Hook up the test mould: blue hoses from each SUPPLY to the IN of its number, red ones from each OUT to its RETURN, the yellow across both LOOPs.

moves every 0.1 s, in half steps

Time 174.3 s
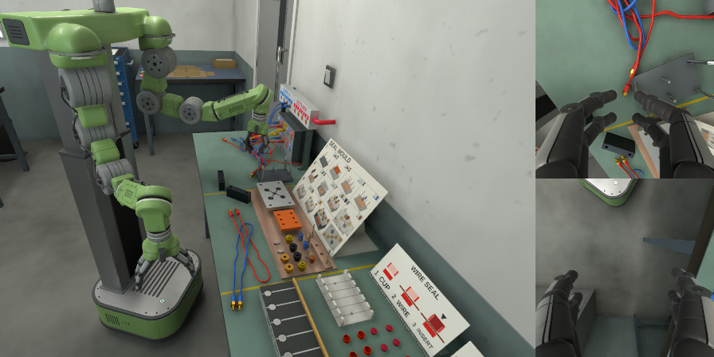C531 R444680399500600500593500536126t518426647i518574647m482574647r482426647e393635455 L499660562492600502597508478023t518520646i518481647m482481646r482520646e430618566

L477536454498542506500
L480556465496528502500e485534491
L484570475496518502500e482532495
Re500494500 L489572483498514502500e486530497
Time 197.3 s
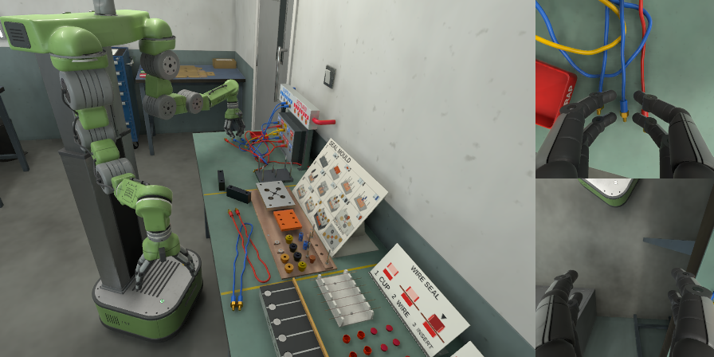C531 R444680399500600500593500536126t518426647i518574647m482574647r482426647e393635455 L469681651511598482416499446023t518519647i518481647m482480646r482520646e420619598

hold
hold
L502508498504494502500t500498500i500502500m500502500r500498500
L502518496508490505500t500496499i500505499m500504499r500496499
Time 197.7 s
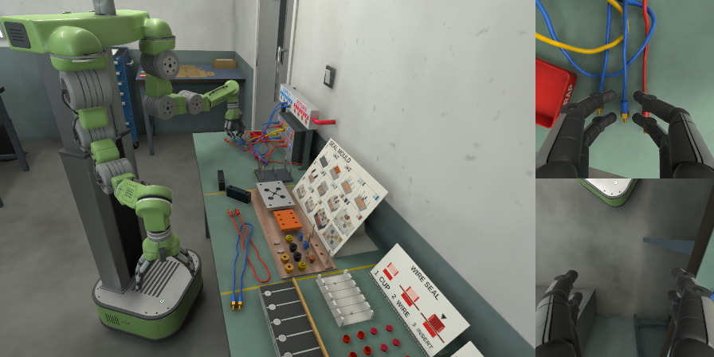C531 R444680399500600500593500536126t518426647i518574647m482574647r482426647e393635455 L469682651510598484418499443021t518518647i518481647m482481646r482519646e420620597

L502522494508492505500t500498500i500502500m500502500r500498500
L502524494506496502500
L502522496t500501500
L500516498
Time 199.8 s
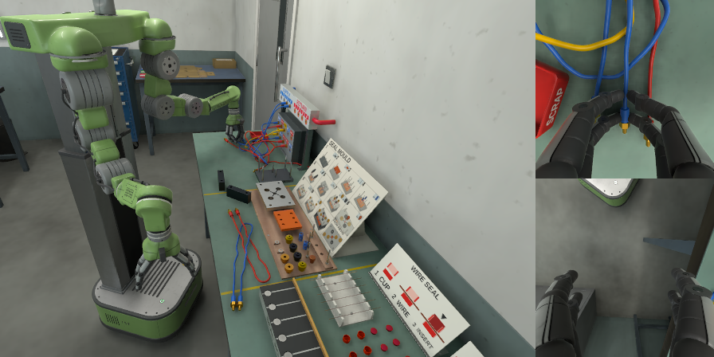C531 R444680399500600500593500536126t518426647i518574647m482574647r482426647e393635455 L470688650509599488419500441002t518510648i518491648m482489646r482512646e420623595

L498496500m500537476
L498484500
L498472500
L498468500
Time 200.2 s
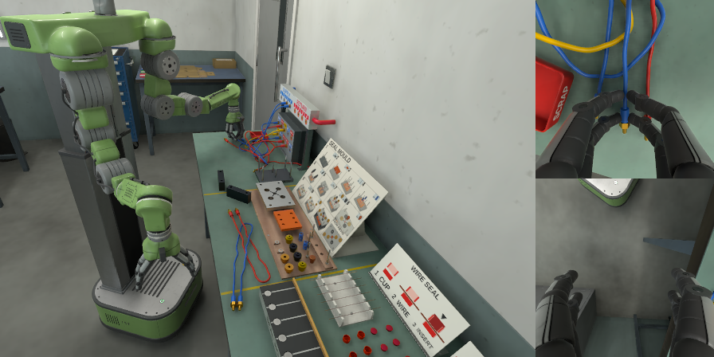C531 R444680399500600500593500536126t518426647i518574647m482574647r482426647e393635455 L470684651509599488419500441002t518509648i518491648m482489646r482512646e420622595

L500472500
L498484500
hold
L498498500
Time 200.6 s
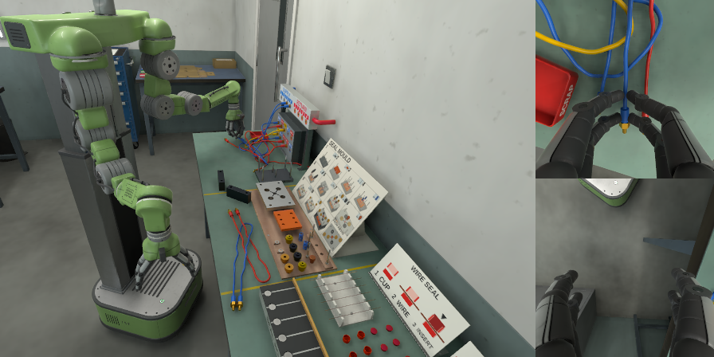C531 R444680399500600500593500536126t518426647i518574647m482574647r482426647e393635455 L470681650509599488419500441002t518509648i518491648m482489646r482512646e420620595

hold
L498494500500502500500
L496480502500508500500
L494462504500514500500
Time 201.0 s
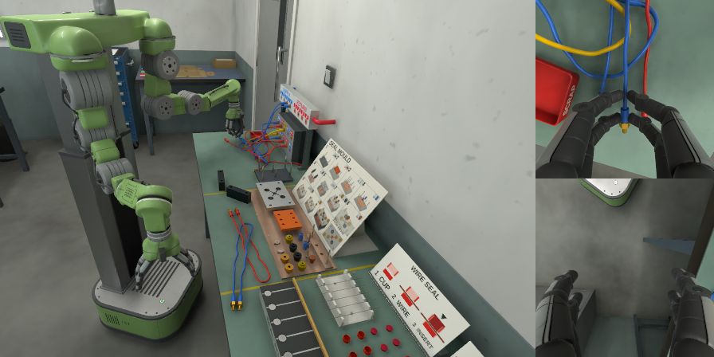C531 R444680399500600500593500536126t518426647i518574647m482574647r482426647e393635455 L470680651509599488418500443002t518509648i518491648m482489646r482512646e420619595

L494444504500518500500
L494436498498524500500e505476508
L501436492500536500500e510482507
L507440488502544500500e514482505
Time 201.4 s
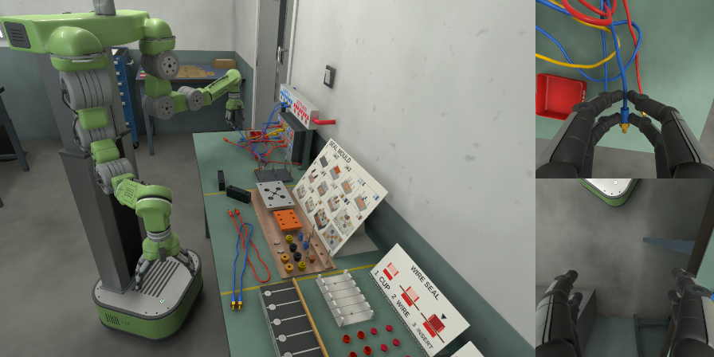C531 R444680399500600500593500536126t518426647i518574647m482574647r482426647e393635455 L470665650506599486406501465002t518509648i518491648m482489646r482512646e421615596

L511440485502546502500e516476505
L513442481500546502500e518476503
L517450477500546500500
L520460475500546500500
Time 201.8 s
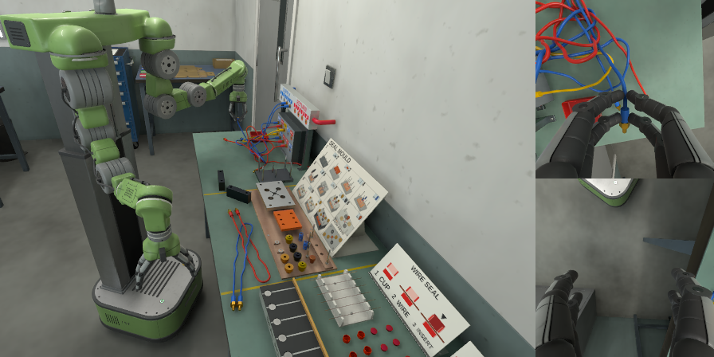C531 R444680399500600500593500536126t518426647i518574647m482574647r482426647e393634455 L473654645500599487400500500002t518509648i518491648m482489646r482512646e424610597

L520470471500546500500
L522478471502546500500
L526484468502546500500
L528486466500546498500
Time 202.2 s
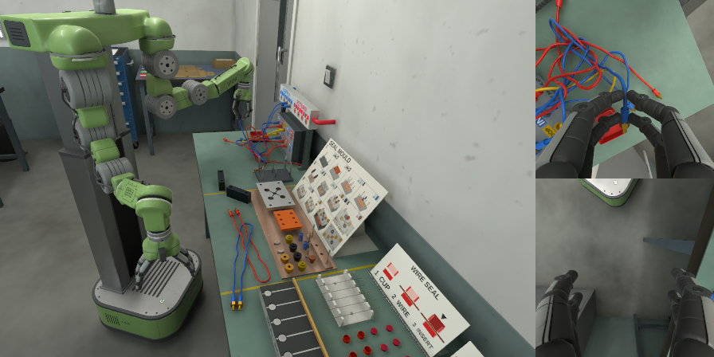C531 R444680399500600500593500536126t518426647i518574647m482574647r482426647e393634455 L479649639496599489406500535002t518509648i518491648m482489646r482512646e428607594

L526490466500546498500
L526490466500546500500
L528490466500546500500
L530490466502546498500
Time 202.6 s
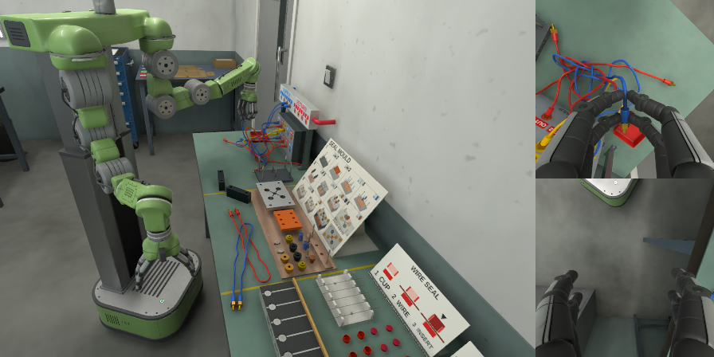C531 R444680399500600500593500536126t518426647i518574647m482574647r482426647e393634455 L486648631492599492424500565002t519509648i518491648m482489646r482512646e431605592

L532490462502544496500
L535492458500542496500
L543496451502542494500
L554502443503544492500
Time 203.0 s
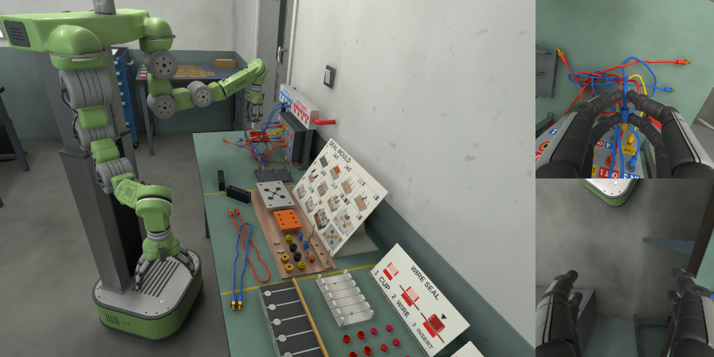C531 R444680399500600500593500536126t518426647i518574647m482574647r482426647e393634455 L495647622494600496450500587002t519509648i518491648m482489646r482512646e434606588

L560504440503544492500
L562504440503544492500r500463476e531516480
L559508452503536492500e529508484
L558514468503522492500e531500490
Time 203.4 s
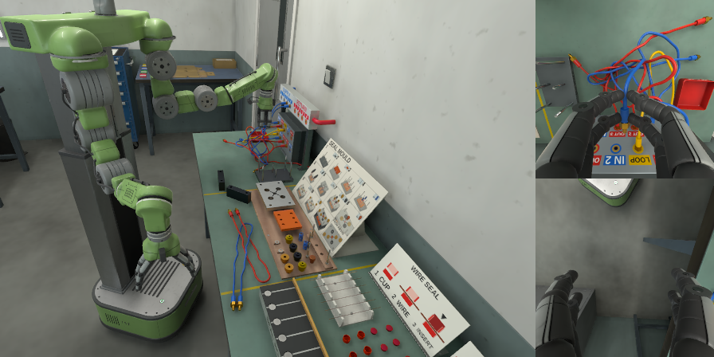C531 R444680399500600500593500536126t518426647i518574647m482574647r482426647e393635455 L509649610498600500478500597002t519509648i518491648m482489646r482511646e441610584

L565522486500506494500e542498501
L568530500500492496500
L556526506500488498500
L538518506500490498500
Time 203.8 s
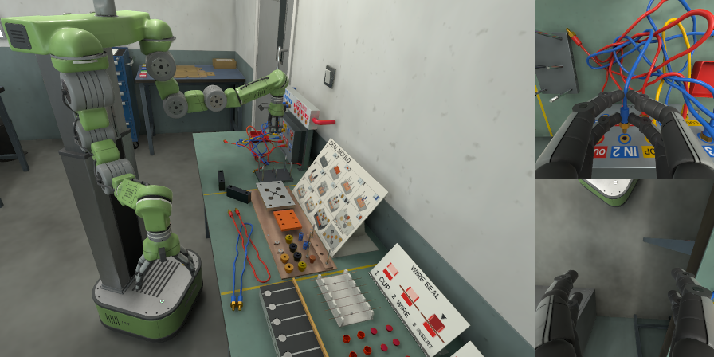C531 R444680399500600500593500536126t518426647i518574647m482574647r482426647e393635455 L523655610499600500474500597002t519509648i518491648m482489646r482511646e451609585

L516508503
hold
L496496500
hold
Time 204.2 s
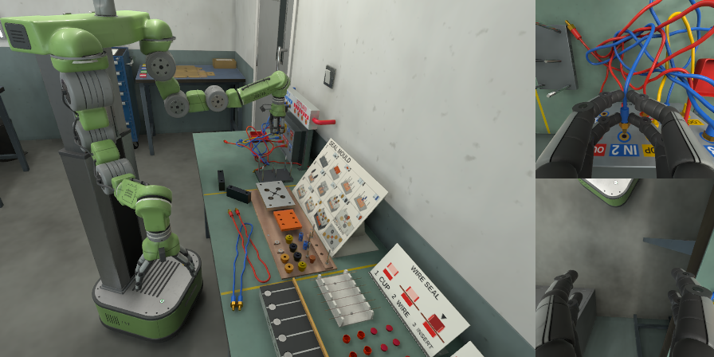C531 R443680399500600500593500536126t518426647i518574647m482574647r482426647e393635455 L524655610500600500473500596002t519509648i518491648m482489646r482511646e452609586

hold
hold
L512504503500502500500
L522508505
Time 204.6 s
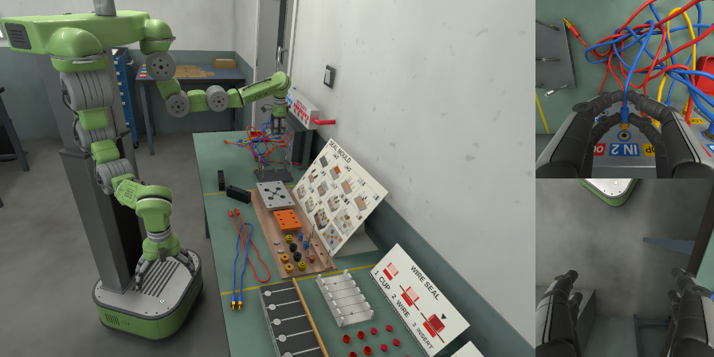C531 R444680399500600500593500536126t518426647i518574647m482574647r482426647e393635455 L526656611500600500474500597002t519509648i518491648m482489646r482512646e454609586

L524508506
L518508507
L514502505
L512496503500500498500
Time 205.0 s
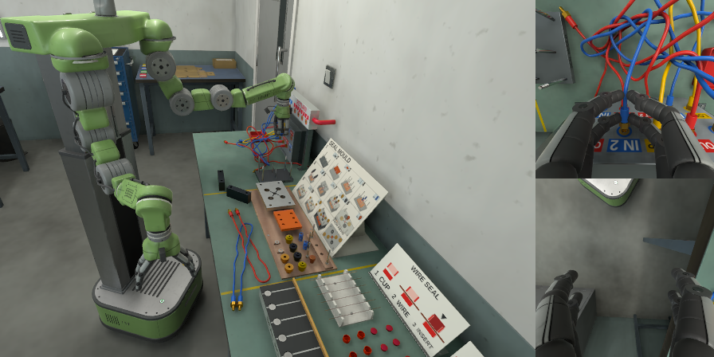C531 R444680399500600500593500536126t518426647i518574647m482574647r482426647e393635455 L529658612499600500474500597002t519509648i518491648m482489646r482511646e458609587

L514494503
L516496505
L518496505
L520496505
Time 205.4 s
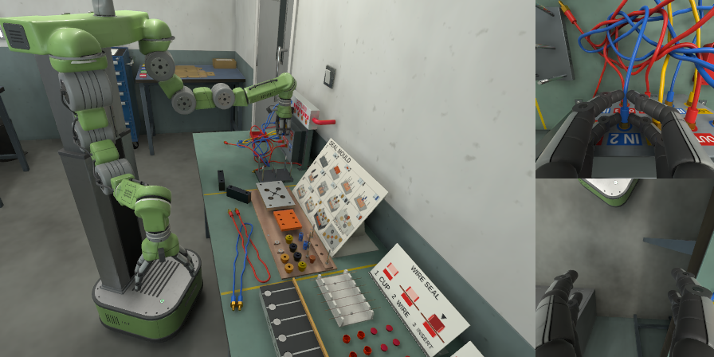C531 R443680399500600500593500536126t518426647i518574647m482574647r482426647e393635454 L532658613499600500474500597002t519509648i518491648m482489646r482511646e460607588

hold
hold
hold
L506498502
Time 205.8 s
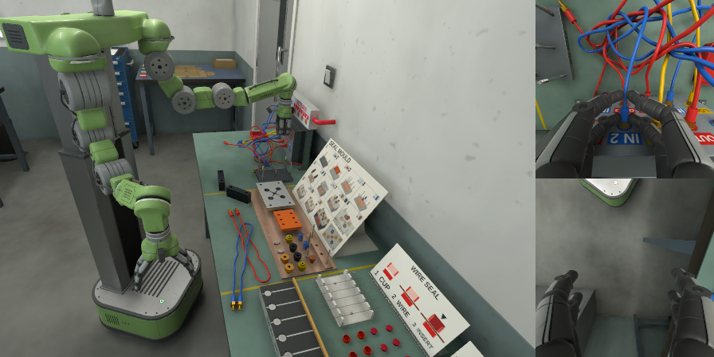C531 R443680399500600500593500536126t518426647i518574647m482574647r482426647e393635454 L532657613499600500474500597002t519509648i518491648m482489646r482511646e461607588

L500498500
L496498498
L492498497
L492498497
